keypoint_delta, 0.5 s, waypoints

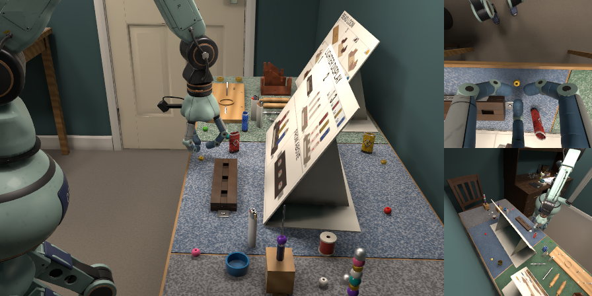R -53 515 959, 0 100 0, 51 0 86, 22, tips 0 -19 132, 17 9 132, -16 10 132. Base. Camera 548, 0 47 88, 100 0 0

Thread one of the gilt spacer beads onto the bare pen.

R499535498503500503498500495t500500500i499500500m501499500
